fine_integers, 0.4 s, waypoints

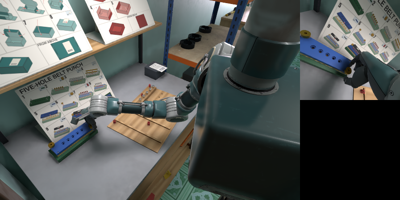R 567 -200 65, 0 -1 -100, 89 -46 0, 23, tips 15 20 124, 15 73 125, 7 44 74, -10 40 66, -21 39 59. Base. Camera 141 264 736, 20 -73 -66, -96 -29 3
56716,-20006,6531,26799,16288,-87,2294,1456,2047,12429,1538,7283,12517,663,4397,7450,-954,3997,6574,-2136,3936,5947,0,0,0

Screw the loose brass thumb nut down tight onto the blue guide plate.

57136,-19851,6662,26956,16057,-91,1474,1494,2683,12429,1542,6768,12518,662,4407,7451,-957,3989,6573,-2119,3937,5951,-2,-1,1
